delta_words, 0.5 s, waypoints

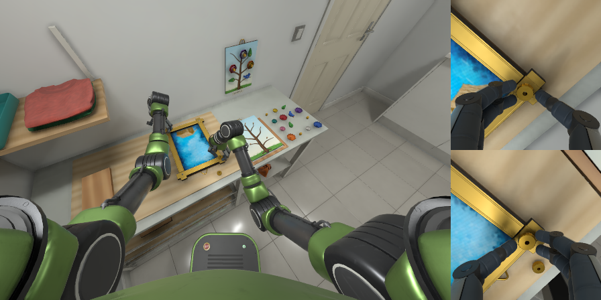R -29 680 431, 5 100 -1, 96 -5 -28, 25, tips 0 -21 144, 12 22 146, -12 21 146. L -364 681 627, 5 100 -3, -89 5 45, 25, tips 0 22 145, 12 -21 146, -12 -20 146. Base. Head 0 55. Camera 1538, 0 82 57, 100 0 0

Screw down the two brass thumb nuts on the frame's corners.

R left 1 down 1 near 1 ccw 42 tipleft 1 open 6t500496501i500501500m500503501 L left 2 ccw 42 tipleft 1 open 5t500502501i500499499m500496501 B500500500 E499497
